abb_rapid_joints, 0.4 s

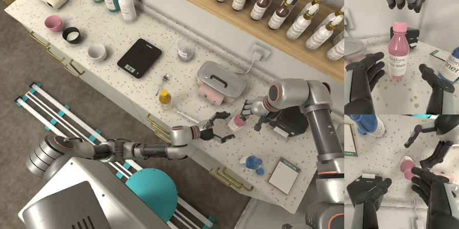R joints 106 26 -106 70 -73 87 118, 630 -150 212, 0 0 -100, -23 97 0, 44, tips 0 -32 145, 23 30 147, 0 30 147, -23 30 146. L joints 11 1 -49 107 -16 -36 113, 577 -99 91, 78 -60 -18, -61 -79 0, 78, tips 0 49 145, 23 -47 147, 0 -46 147, -23 -47 147. Torso joints 731. Base. Camera 267 -52 938, 22 21 -95, 64 -77 -2
T_ROB_R: MoveAbsJ [105.9,26.0,-106.2,70.2,-73.4,86.6,118.4], vmax, fine, tool0;
T_ROB_R: g_MoveTo 43.9;
T_ROB_R: Set_thumb [0.0,-31.7,144.6];
T_ROB_R: Set_index [23.0,29.7,146.9];
T_ROB_R: Set_middle [0.0,29.9,146.8];
T_ROB_R: Set_ring [-23.0,29.8,146.4];
T_ROB_L: MoveAbsJ [10.7,0.8,-49.3,107.1,-15.7,-36.5,113.4], vmax, fine, tool0;
T_ROB_L: g_MoveTo 77.9;
T_ROB_L: Set_thumb [0.0,49.2,145.2];
T_ROB_L: Set_index [23.0,-46.6,146.9];
T_ROB_L: Set_middle [0.0,-46.4,146.6];
T_ROB_L: Set_ring [-23.0,-46.9,146.8];
Set_torso [730.7];
Set_base [0.0,0.0,0.0];

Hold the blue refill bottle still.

T_ROB_R: MoveAbsJ [107.2,37.8,-103.9,77.3,-76.4,90.2,78.7], vmax, fine, tool0;
T_ROB_R: g_MoveTo 44.0;
T_ROB_R: Set_thumb [0.0,-31.8,144.5];
T_ROB_R: Set_index [23.0,29.6,147.0];
T_ROB_R: Set_middle [0.0,29.7,146.9];
T_ROB_R: Set_ring [-23.0,30.0,146.3];
T_ROB_L: MoveAbsJ [14.2,7.6,-57.8,113.0,-5.8,-35.6,111.6], vmax, fine, tool0;
T_ROB_L: g_MoveTo 78.2;
T_ROB_L: Set_thumb [0.0,49.1,145.3];
T_ROB_L: Set_index [23.0,-47.0,146.9];
T_ROB_L: Set_middle [0.0,-46.5,146.5];
T_ROB_L: Set_ring [-23.0,-47.2,146.8];
Set_base [0.0,-0.1,0.0];
